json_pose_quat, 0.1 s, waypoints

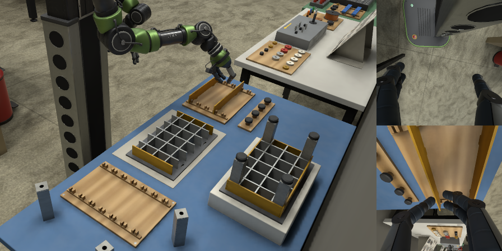R 461 193 112, 23 35 -91, -94 31 -12, 14, tips 0 -16 146, 12 15 147, -12 15 146. L -49 224 78, -10 0 -99, -99 5 10, 126, tips 0 75 145, 12 -74 147, -12 -74 147. Base. Camera 727 -1098 822, -24 77 -60, 93 36 9
{"right": {"position": [0.461, 0.193, 0.112], "rotation": [0.199, -0.585, 0.783, 0.073], "gripper": 0.014, "thumb": [0.000, -0.016, 0.146], "index": [0.012, 0.015, 0.147], "middle": [-0.012, 0.015, 0.146]}, "left": {"position": [-0.049, 0.224, 0.078], "rotation": [0.037, 0.687, -0.725, -0.036], "gripper": 0.126, "thumb": [0.000, 0.075, 0.145], "index": [0.012, -0.074, 0.147], "middle": [-0.012, -0.074, 0.147]}, "base": [0.000, 0.000, 0.000]}

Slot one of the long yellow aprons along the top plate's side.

{"right": {"position": [0.417, 0.197, 0.112], "rotation": [0.098, -0.609, 0.786, 0.034], "index": [0.012, 0.014, 0.146], "middle": [-0.012, 0.016, 0.146]}, "base": [0.000, 0.001, 0.001]}
